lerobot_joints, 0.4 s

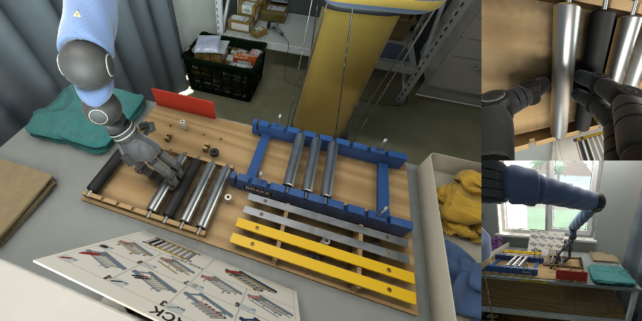R joints 89 57 -121 77 -49 23 29, 795 -527 41, 3 33 -94, 7 94 33, 32, tips 0 -28 176, 15 27 178, -15 27 178. Torso joints 822. Base. Camera 1105 -225 653, -57 -14 -81, -24 97 0
{"j1.pos": 89.1, "j2.pos": 56.9, "j3.pos": -120.9, "j4.pos": 77.3, "j5.pos": -49.1, "j6.pos": 22.9, "j7.pos": 29.0, "grip.pos": 21, "thumb_x.pos": 0.0, "thumb_y.pos": -28.0, "thumb_z.pos": 176.2, "index_x.pos": 15.2, "index_y.pos": 26.8, "index_z.pos": 177.9, "middle_x.pos": -15.2, "middle_y.pos": 26.7, "middle_z.pos": 178.3, "t1.pos": 821.9, "forward.pos": 0.0, "left.pos": 0.0, "turn_left.pos": 0.0}

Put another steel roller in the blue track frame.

{"j1.pos": 89.2, "j2.pos": 57.0, "j3.pos": -120.9, "j4.pos": 77.3, "j5.pos": -49.1, "j6.pos": 22.9, "j7.pos": 28.9, "grip.pos": 9, "thumb_x.pos": 0.0, "thumb_y.pos": -23.5, "thumb_z.pos": 176.2, "index_x.pos": 15.2, "index_y.pos": 22.3, "index_z.pos": 177.9, "middle_x.pos": -15.2, "middle_y.pos": 22.0, "middle_z.pos": 177.3, "t1.pos": 821.8, "forward.pos": 0.0, "left.pos": 0.0, "turn_left.pos": 0.0}
